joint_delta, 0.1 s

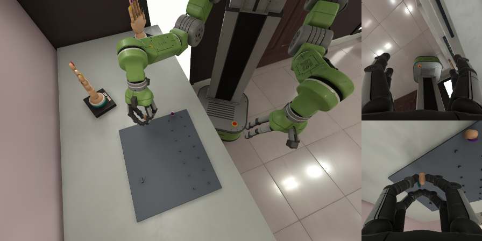R joints 21 15 22 76 147 120 26, 592 -358 78, 29 3 -96, -7 100 1, 8, tips 19 -11 146, 18 13 146, -18 6 146, -18 -4 145. L joints -11 13 38 61 120 147 -139, 561 106 102, 0 0 -100, 0 -100 0, 126, tips 18 74 147, 18 -74 147, -18 -74 147, -18 74 147. Torso joints 746. Base. Camera 861 -134 638, -47 -13 -87, -24 97 -1

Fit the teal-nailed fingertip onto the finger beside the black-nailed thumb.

R511467529541448550558492t500513494i500481491m500483491r500518491 L500500499500500499501500 B500500500
